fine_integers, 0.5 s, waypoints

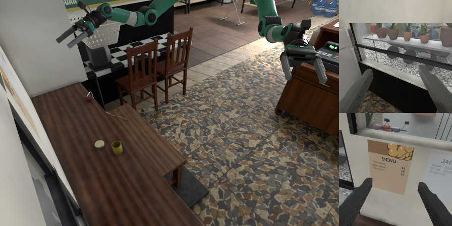R 583 -631 666, 85 -42 -32, -44 -90 0, 80. L 737 262 688, 98 -2 -17, -2 -100 0, 80. Base. Camera 1317 -11 990, -74 -17 -65, -21 98 -1
58321,-63132,66552,22914,-5317,16508,8000,73702,26150,68829,23951,-235,20105,8000,0,0,0

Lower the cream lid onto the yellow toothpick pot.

58319,-63106,53189,22915,-5311,16508,8000,73701,26164,55519,23943,-237,20120,8000,-12,13,0
